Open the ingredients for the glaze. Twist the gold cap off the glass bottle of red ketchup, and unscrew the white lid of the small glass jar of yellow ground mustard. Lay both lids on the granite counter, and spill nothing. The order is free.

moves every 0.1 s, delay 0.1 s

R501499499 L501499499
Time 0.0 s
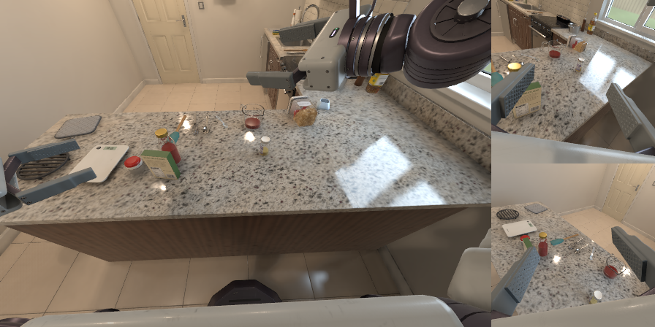C548 R509522337429524567555458573104e615527292 L416559306567518572573503431104e370591212

R501496499 L501496499
R501489498e500491500 L501489499e499490501
R501481498e500483500 L501481498e499482501
R501477498e500479501 L501476498e499477501
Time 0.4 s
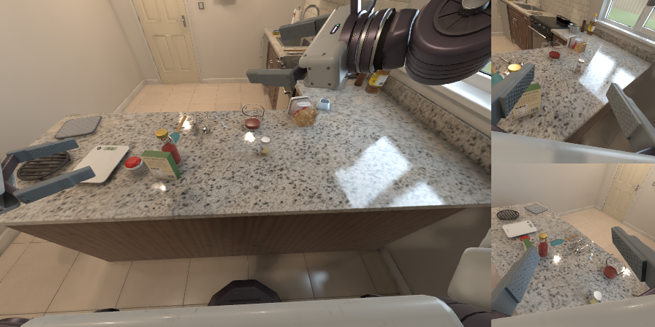C548 R509521336429524567555458573104e615527292 L416558306567518572573503431104e369591212

R502478498e500480501 L501478498e500478500
R501484499e501484501 L501484499e501482499
R501493499
R501499499
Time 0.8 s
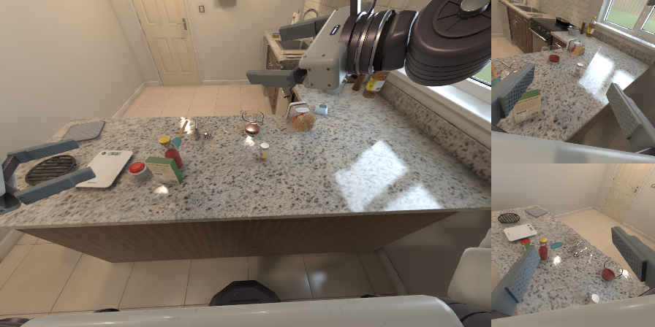C548 R509522337429524567555458573104e615527292 L416559306567518572573503431104e369591212

hold
hold
hold
hold
Le501504508
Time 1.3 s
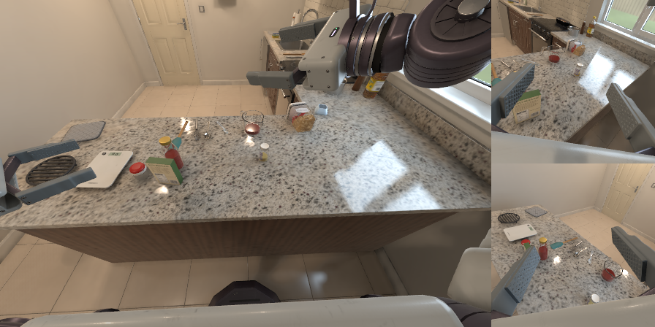C548 R509522337429524567555458573104e615527292 L416559306567518572573503431104e370590212

Le502510516
Le503513522
Le503513524
Le504512526
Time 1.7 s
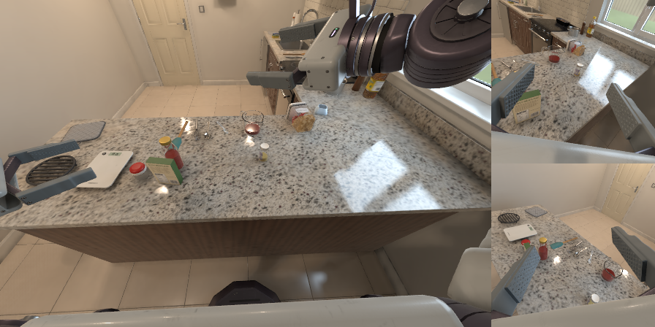C548 R509522337429524567555458573104e615527292 L416559306567518572573503431104e370594216

Le504510527
R501499498500500500484 L502499498500500500463e504509527
R500503499 L502500502500500501500e501503519
R497508500499500501500 L503502508499500503500e496495508
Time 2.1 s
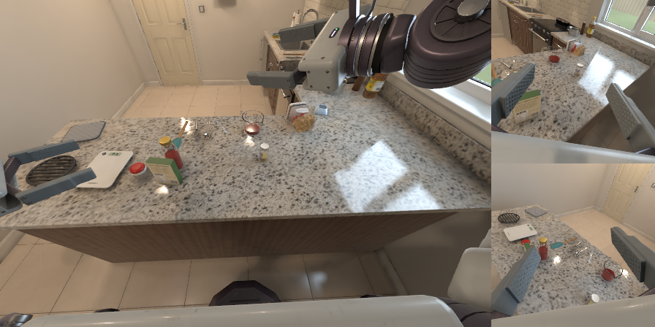C548 R509522336429524567555458573099e615527292 L416559306567518572573503431100e372598226

R492518503498500501500 L504505519498500505500e491485505
R487530506497499501500 L506508531497500507500
R482540509496499502500 L507510543497501510500
R479548511495499503500 L508513550496501512500
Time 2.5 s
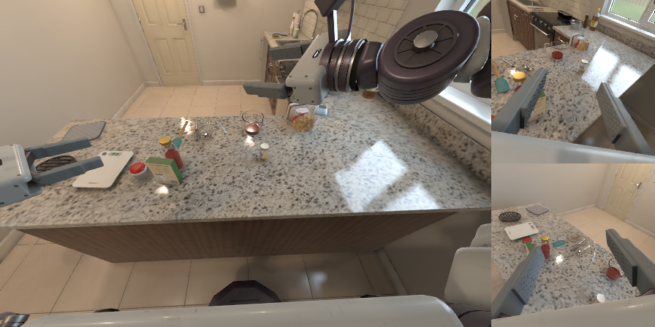C548 R505531339429525566555461574088e613530295 L418561315566525571572506431067e369594231

R479547510495499502500 L508513550496500512500
R482542508495499502500 L507512543497499510500
R484536505496500502500 L506509538498499509500e490461521
R486534504497500502500 L505508534498499509500e497474530
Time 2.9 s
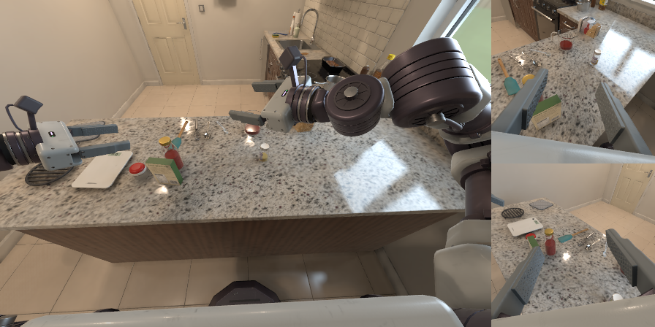C549 R497549342427528563555469577088e608543302 L421567334562539568570513429067e362576237

R486532505497499502500 L504508534498499508500e503484538
R486532507496499502500 L505509534498500508500
R484537508496499502500 L506511538497500509500e512491550
R480544509495499502500 L507512542495500512500e516486555
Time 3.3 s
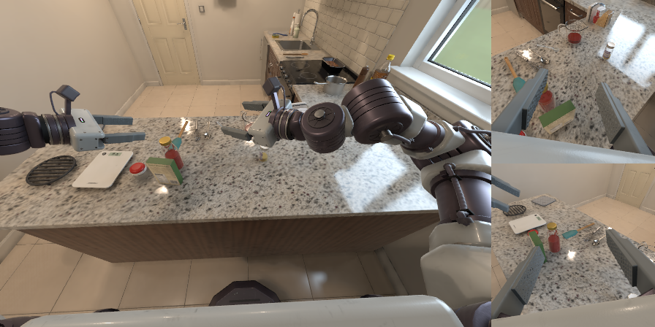C548 R490562346426529561555474579088e604556306 L423571348557548567568518429067e363569251

R478550510495499502500 L505514539493500514500e519482555
R478551510495499503500 L503516531491499515500
R478551510495500503500e482549493 L500517520489499515500e522480545
R477550509495499503500e481544492 L499517513487499515500e518469536
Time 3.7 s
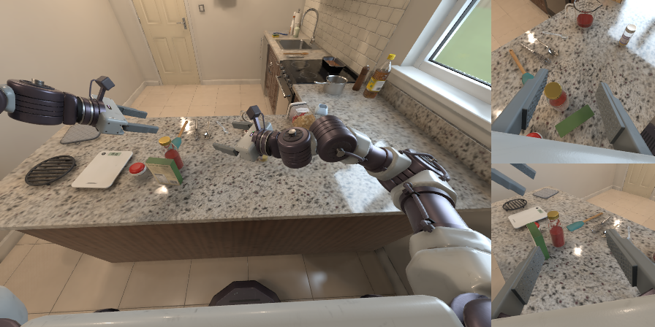C549 R481582350425531558555481582088e597575305 L424577362547564561564522427067e369563270

R477550509495499503500e479541491 L497518509487499516500e516459529
R477549510494499503500e477539491 L495519508487498516500e518455526
R479543511495500502500 L495518508486498516500e522455526
R480538510496499502500 L495518508486498516500e529458530
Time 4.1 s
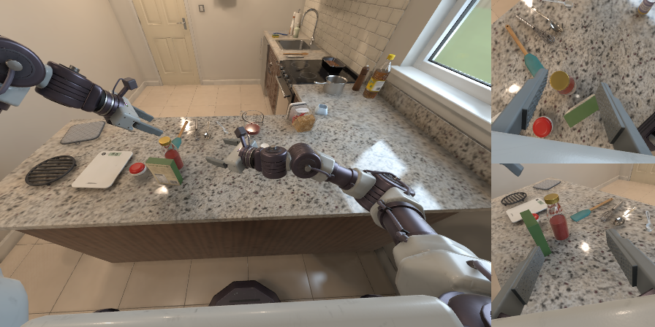C549 R471602355423533554554490583088e589592302 L422585367531582548560522423067e376549282

R486526508497500502500 L495518508486498516500e534461530
R491516505 L495517507486498517500e541464532
R496506502499500501500 L495516506487499516500e544469531
R499501500 L496514505488499514500e547475530
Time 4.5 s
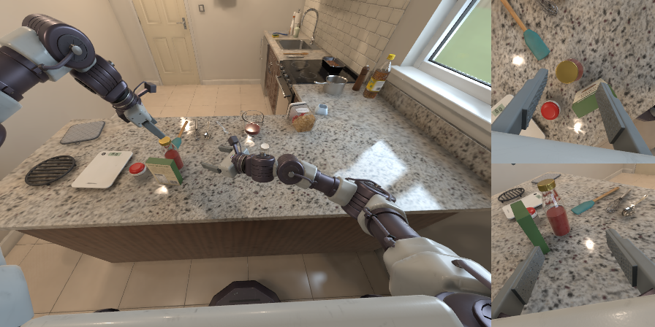C549 R466613357422534553554494584088e583599300 L420592371511594531558519421067e388533293

L496511504491499511500e541484525
L497507503494499509500e533491519
L499503500496499505500
hold
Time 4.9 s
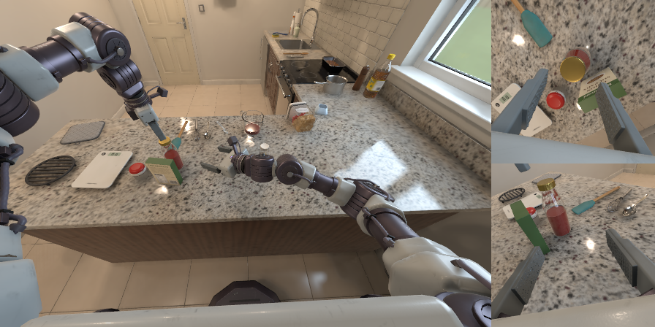C549 R465613358422534553554494584088e581600300 L417597373497598520556518419067e402525301

hold
hold
hold
hold
R502498499 L502499497
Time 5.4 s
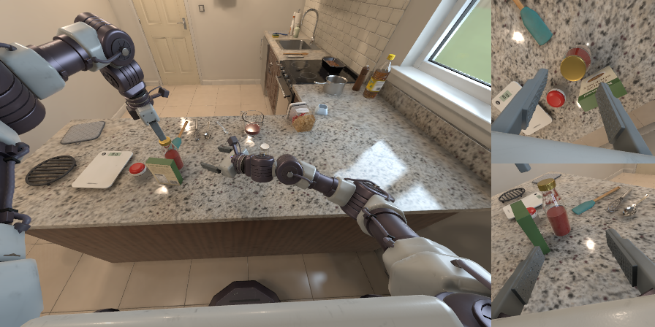C549 R465613358422534553554494584088e582600300 L418597373496598519556517419067e404525303

hold
L502499497
hold
hold
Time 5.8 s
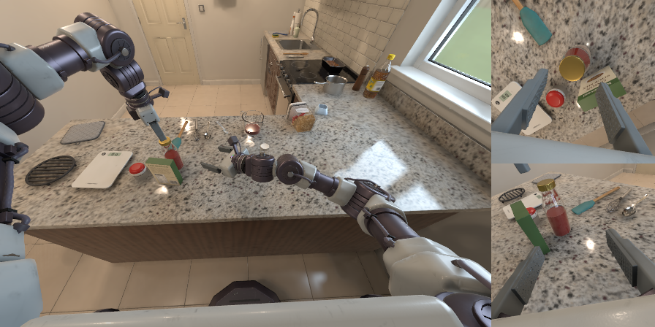C549 R466613358422534553554494584088e582599300 L418597372496598519556517419067e404525302

hold
L501502499499500500500
L501506500497500500500
L501513500492500499500e531503516
L501519502489500498500e547506523
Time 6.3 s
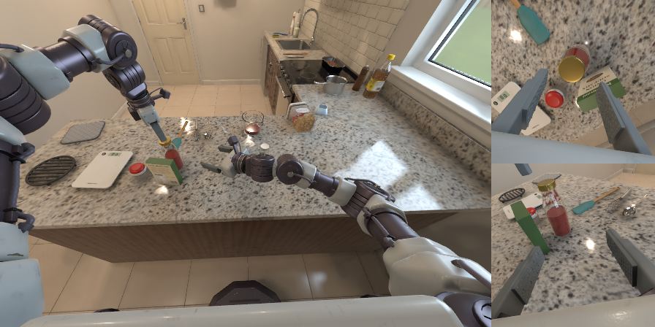C549 R466613358422534553554494584088e582599301 L418599373497599516556515419067e405525304

L502522503489500498500e555516526
L502522503491500498500e553523524
R501499498 L502519500e539521516
L500512499498500500460e520516509
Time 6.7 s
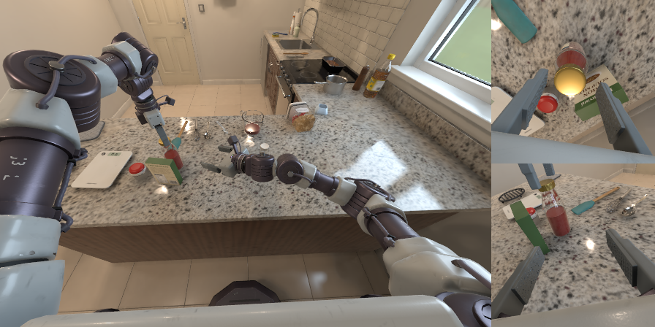C549 R466612358422534553554494584088e582599300 L418608374500600501557501418067e423529312

L500507496500500500460e506508503
L500504495500500500460e502503501
L501502496500500500460
L501501496500500500460
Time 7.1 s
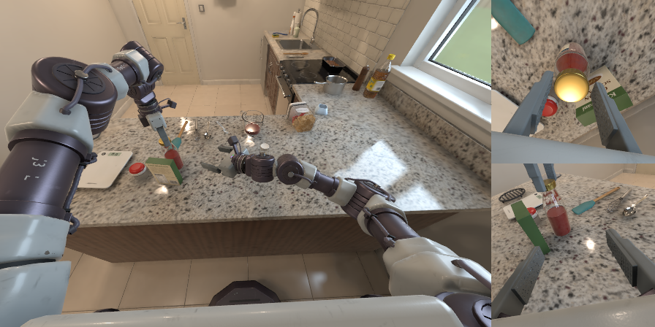C549 R466612357422534553554494584088e582599300 L418611375500600500556500417048e427532314

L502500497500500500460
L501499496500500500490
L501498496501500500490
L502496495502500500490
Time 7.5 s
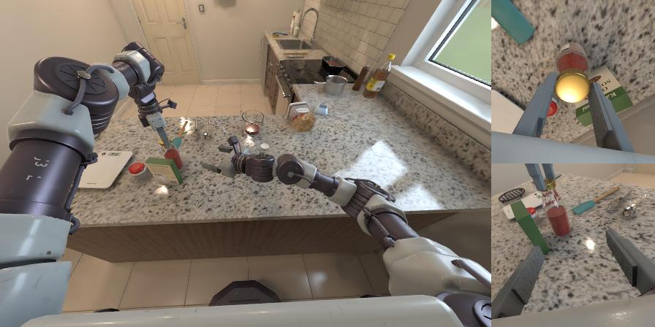C549 R466613357422534553554494584088e582599300 L418611375500600500556500417043e427532313

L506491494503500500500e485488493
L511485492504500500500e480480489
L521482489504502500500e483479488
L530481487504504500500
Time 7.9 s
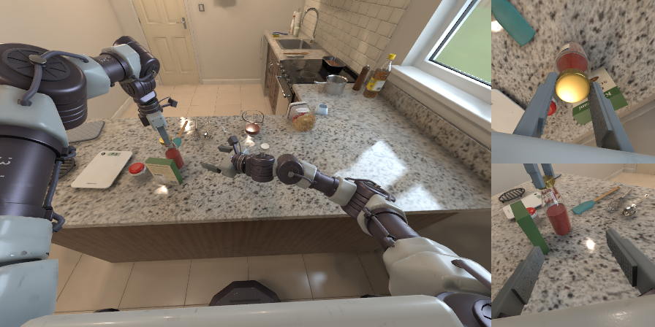C549 R466612357422534553554494584088e582599300 L421608373500600504556504417044e420527310

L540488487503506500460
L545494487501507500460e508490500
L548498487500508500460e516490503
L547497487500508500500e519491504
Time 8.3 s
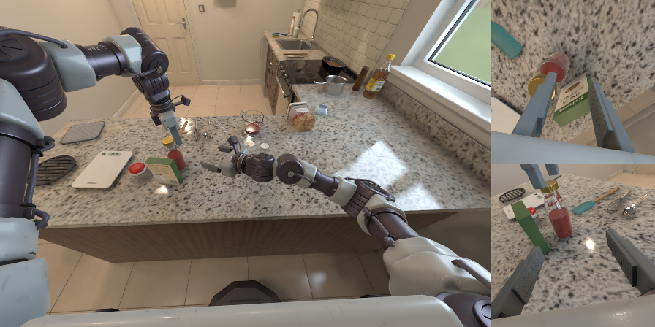C549 R466612358422534553554494584088e582599301 L436603369500600508549507413044e416521307

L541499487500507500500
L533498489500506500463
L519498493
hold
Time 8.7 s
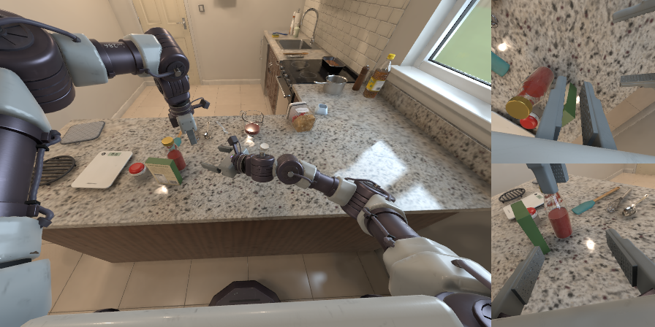C549 R465612357422534553554494584088e582599300 L451603365500600508541507409015e421517307

hold
L499499499500500500540
L497499499500500500540
L493499500500499500540
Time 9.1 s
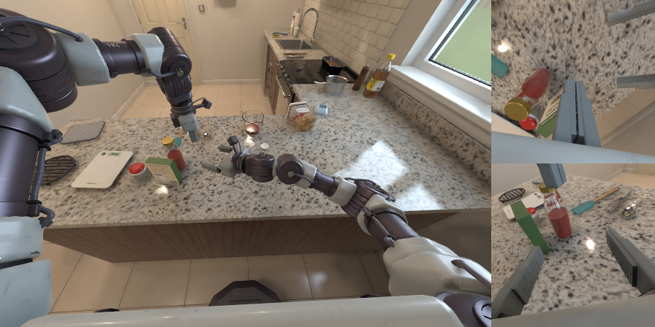C549 R466612357422534553554494584088e582599300 L452603365500600508540507409000e422517308

L485499502499498500540
L478499504499497500540
L471499506499496500540
L467498507498496500540
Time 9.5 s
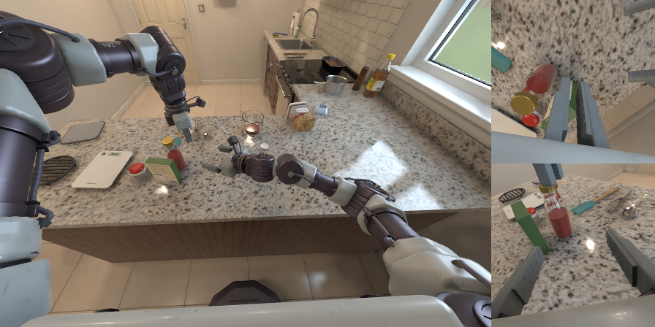C549 R466612357422534553554494584088e582599300 L445603367500600506543506410015e421517307

L465498507498495500540
L467498508498495500539
L468499507498495500500
L470501507499496500500
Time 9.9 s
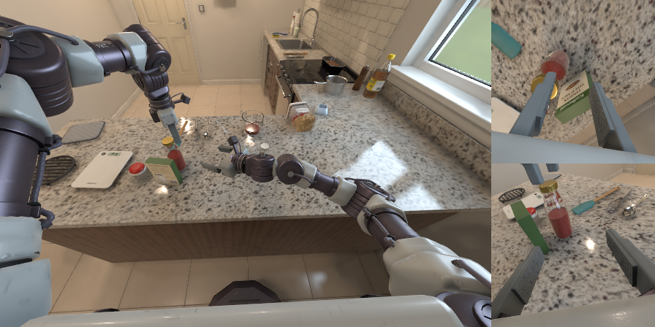C549 R466612357422534553554494584088e582599300 L432602371500600503549503413051e420519308

L474506506499496500500
L480511505498496500500
L488515503498496500500
L494517502
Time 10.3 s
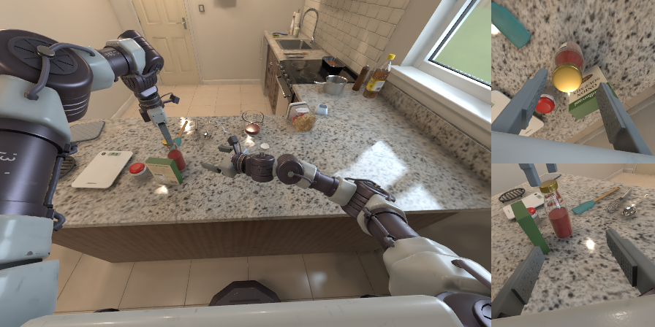C549 R466612357422534553554494584088e582599301 L422605374500600500554500416067e424524310

L498516500500498501500
L499512498500499501460
L500508497500499500460
L500503497501500500460
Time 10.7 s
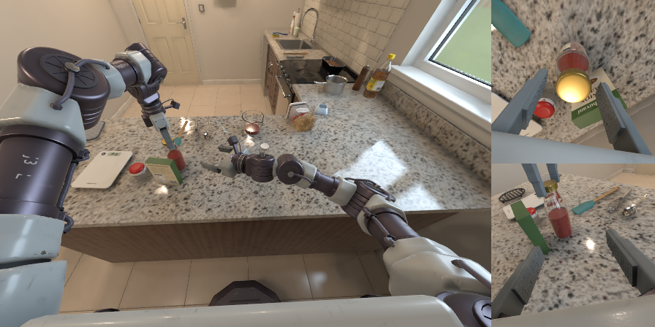C549 R466612357422534553554494584088e582599300 L421611375500600500556500417065e426529312

L501501497501500500460
L501499497500500500460
L501499497500500500460
L501499497500500500490
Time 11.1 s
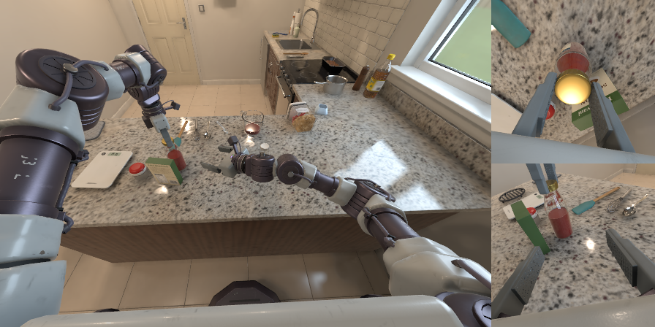C549 R466612357422534553554494584088e582599300 L421612375500600500556500417044e425529312

L501499496500500500490
L501499497500500500490
hold
hold
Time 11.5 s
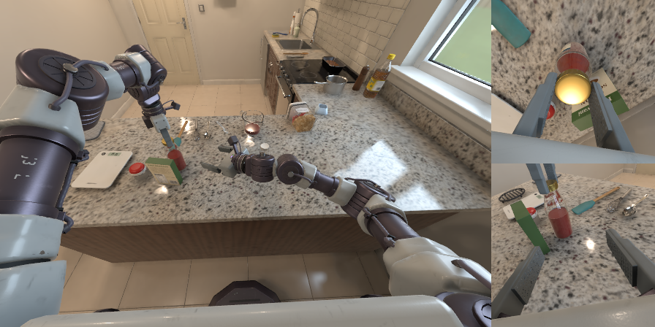C549 R466612357422534553554494584088e582599300 L421612375500600500556500417043e425529312

hold
hold
L501499496
L500498495
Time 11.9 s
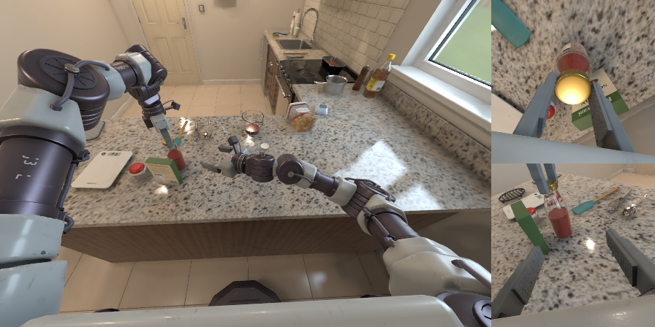C549 R466612357422534553554494584088e582599300 L421612375500600500556500417042e425529312

hold
hold
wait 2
L501497496
L501494496
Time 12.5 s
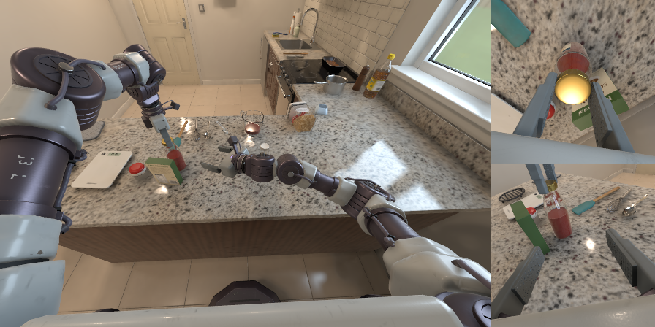C549 R466612357422534553554494584088e582599300 L421612374500600500556500417042e424529312

L503490495501500500500
L506486494502500500500
L512484492503501500500
L519483491503502500500
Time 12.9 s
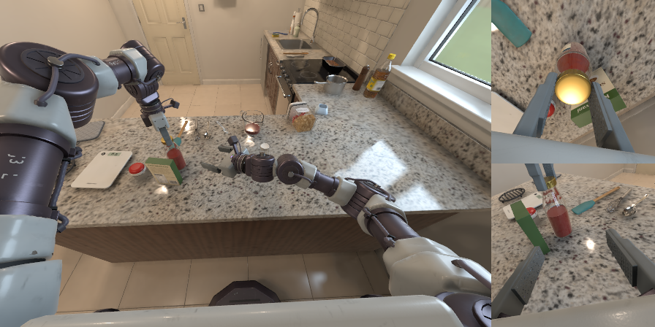C549 R466612357422534553554494584088e582599300 L421609374500600501556501417042e422526310

L528486489502503499500
L535490488502505499500
L540495487501506500500
L541496487501507500500
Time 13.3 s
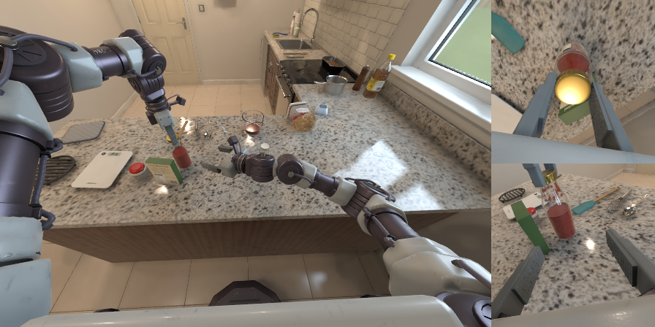C549 R466612357422534553554494584088e582599300 L431605371500600505552504415042e418521308

L540497486501507500500
L537496487501507500500
L529497490501505500500
L522497492500504500500
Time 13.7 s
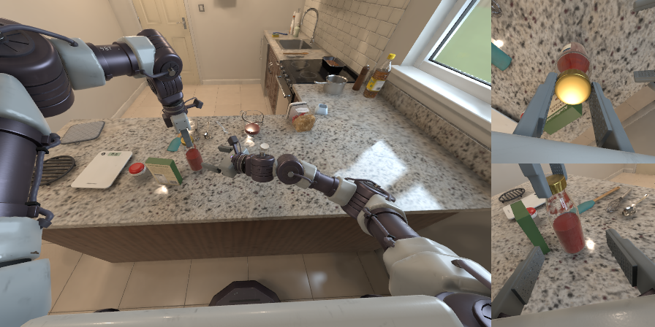C549 R466612357422534553554494584088e582599300 L446604366500600507544506410042e420519307

L512498495
hold
hold
L500498498501500500500
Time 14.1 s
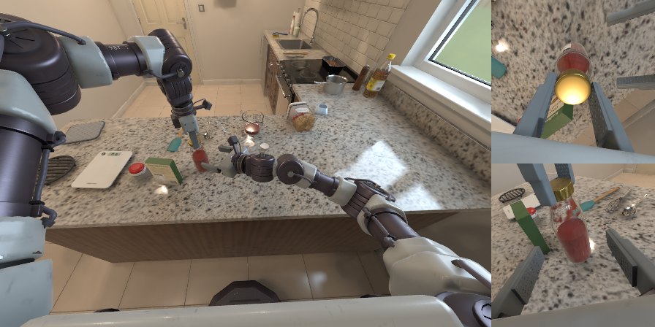C549 R466612357422534553554494584088e582599300 L452604365500600506541506409042e422518308

hold
hold
hold
hold
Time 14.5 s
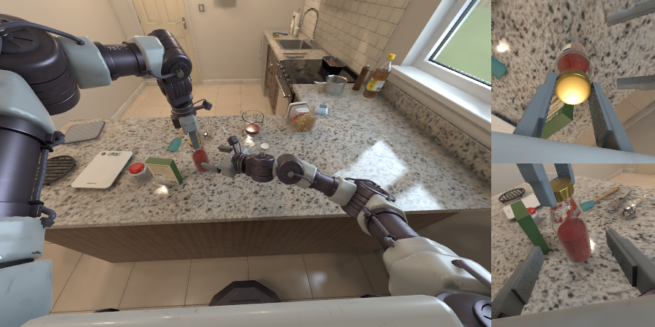C549 R466612357422534553554494584088e582599300 L452604365500600507541506409042e422518308

hold
L500498499
hold
L500498499
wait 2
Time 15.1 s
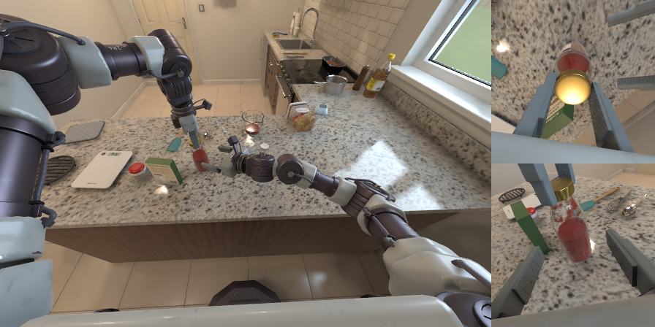C549 R466612357422534553554494584088e582599300 L452604365500600507541506409042e422518308

hold
R497501500
R492504503
R484510509
R477515514
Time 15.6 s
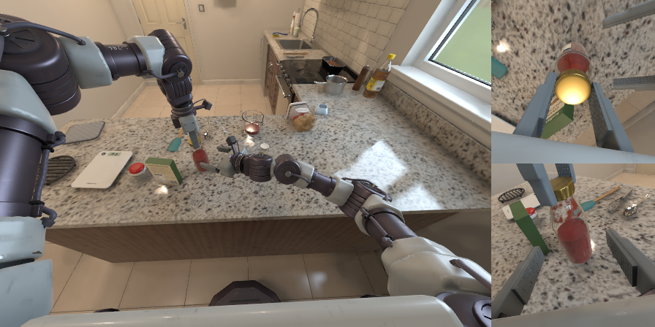C549 R464614359422534553554494584088e580600301 L452604365500600507541506409042e422519308

R472519518
R470519519
R473516517
R479512513500500499460
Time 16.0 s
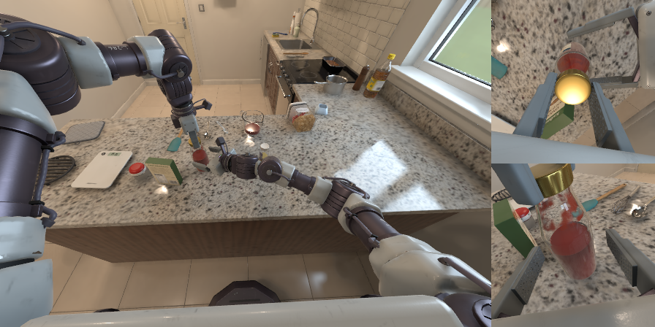C549 R453621366422534552554495584088e569602303 L452604365500600507541506409042e422519308

R486507508501500499460
R492503504501501500460
R497501501500501500460
R500500499500500500460
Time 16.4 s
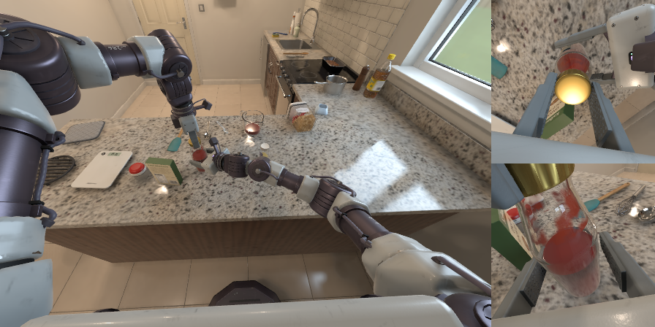C549 R447624369422534553554494584066e561602304 L452604365500600507541506409042e422518308

R502498500500500500460
R501499499500500500490
R501498499500500500490
R501499499500500500490
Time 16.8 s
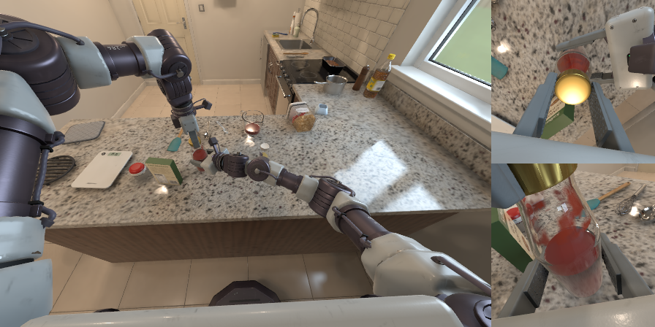C549 R447624370422535553554494584062e560602304 L452604365501600508541507409042e422518308

hold
L500498497500499500500
R502498499500501501500 L500498497499493500500e507499502
R502498500500502501500 L500497497499486499500
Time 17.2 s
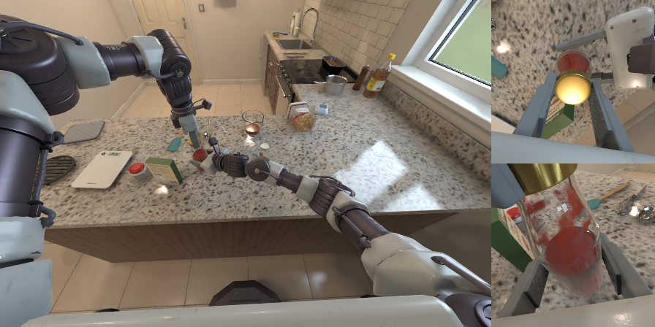C549 R447625369422535552554494584062e560602304 L452604365501600508541507409042e422519308

R502498501500505501500 L501497498500474499500e506501502
R503499502501508501500 L501497498500463498500
R502499501500509501500 L500498497499451497500e506503503
R502499501500509501500 L500497497499443495500e505500502
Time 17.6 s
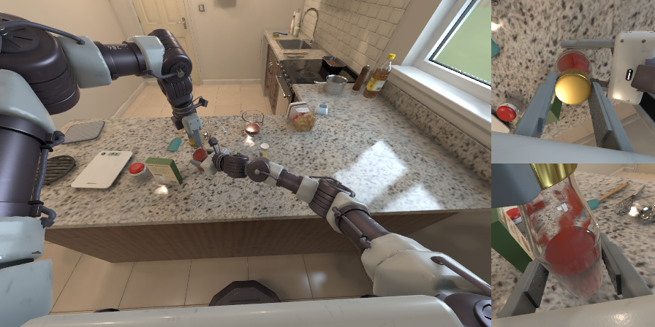C549 R447624370423534554556494583062e560602304 L452604365500600508570506428042e422518308

R502499500500509501500 L500497497499440495500e505501502
R502499500500507501500 L501498497499442496500e506501502
R502499500500507502500 L501497497500442496500e504502502
R502498500500507502500 L501497498500441496500e503501501
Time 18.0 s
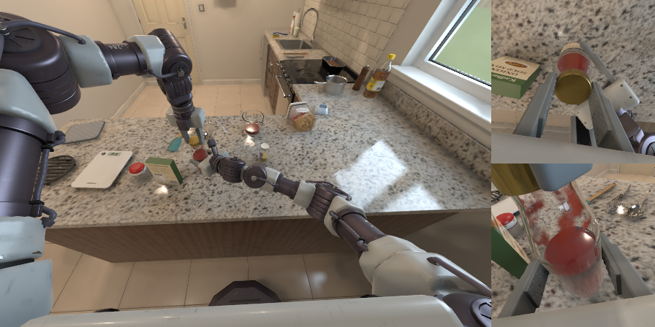C549 R448624370430534563564493576062e559605302 L452604365500600507600500500042e423518308

R501499500499507501500 L501497497500441496500e503501501
R501498500499506501500 L500497498500442496500e504501502
R501499500499506501500 L501498498501442496500e503500501
R501499500499507501500 L501498498501442496500e502501501
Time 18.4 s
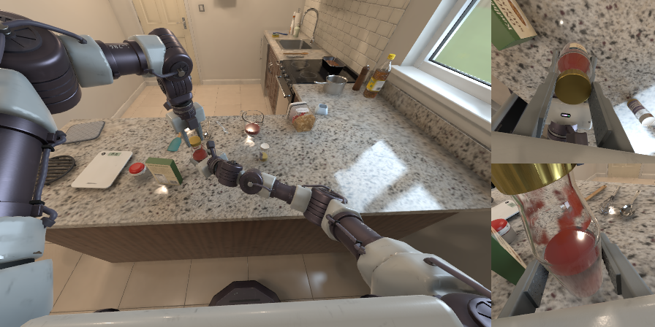C549 R448624371435533569571494570062e557607300 L452603365500600506569496572042e423518308

R501499500499507501500 L501497498501441496500e502501501
R501499499498507501500 L501497498501442496500e502501501
R502499499498507500500 L502497498501441496500e501502501
R502499499498507500500 L501498499501441496500e502500501
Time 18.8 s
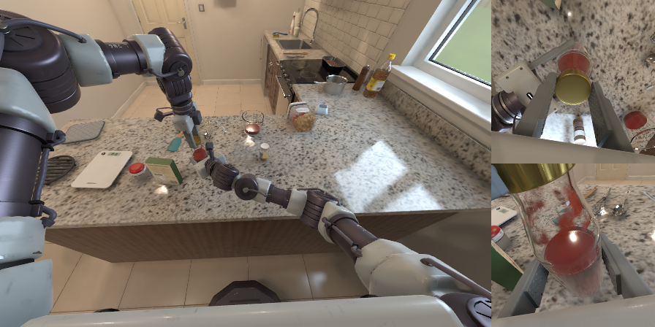C549 R448624371441531575577495563062e554609299 L452603365500600506497494600043e423518308

R502499499499506500500 L501498499501442497500
R501499499499506500500 L500498499501442497500e502501501
R502500499499506500500 L500497499501442497500e502501501
R502499499499507500500 L500496499501442497500e504499501
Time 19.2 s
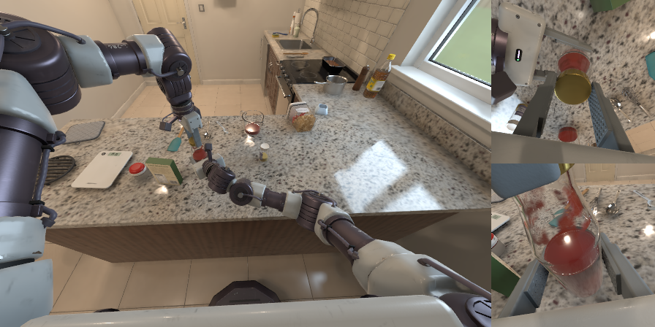C549 R448624371448531579583496556062e551610298 L452603365502600506426497567043e423518308

R502499499499507500500 L500496498501442498500e505499501
R503499499500507499500 L500496498501443498500e505500502
R503500499500506499500 L501495498500451498500e504503503
R503500499500505499500 L500495498500460498500e503504503
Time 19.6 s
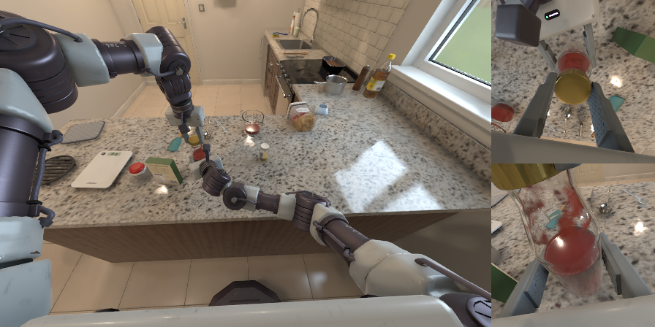C549 R449625372455532583587496548062e547610298 L452602365501600507400501496042e422518308

L502498498500476499500
L501500498
hold
hold
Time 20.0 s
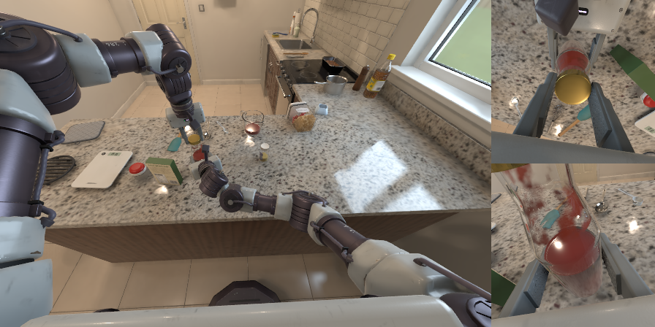C549 R449625372458532585589496545062e545610298 L452602365500600507405503468042e422518308

hold
hold
R501497498
R501496498
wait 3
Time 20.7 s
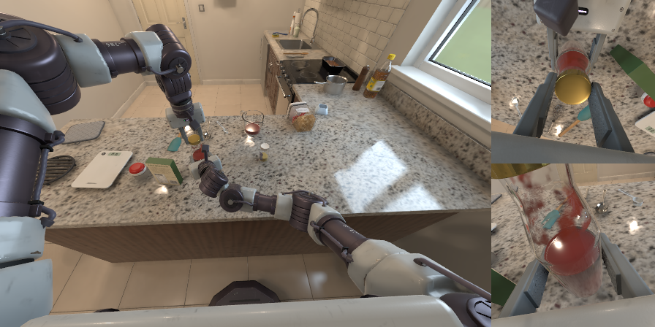C549 R449624372458532585589496546062e545610298 L452602365500600507405503468042e422518308

hold
L501496498
L501494497
L501492497
L502493497
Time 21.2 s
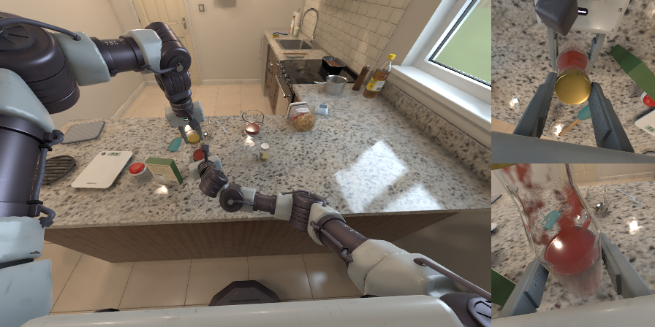C549 R449624372458532585589496546062e544610298 L452601365500600507405503468042e422518308

L502495498
R501498498
hold
hold
L501495498
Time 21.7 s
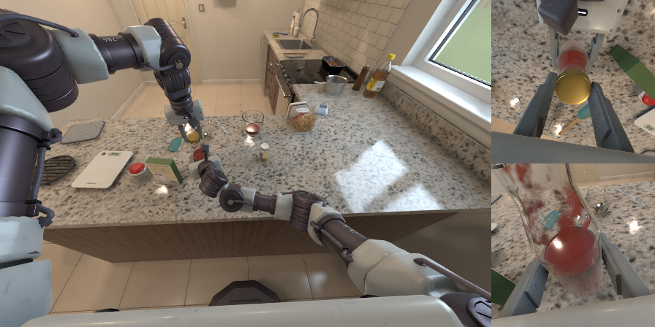C549 R449624372458532585589496546062e544610298 L452599365500600507405502468042e423517307

L501489497501500500500e503493498
R500497498 L501480495503500500500e500484493
R499497499500498500500 L501472493503500500500e499480490
R494498501500495500500 L502467493504501500500e500481490
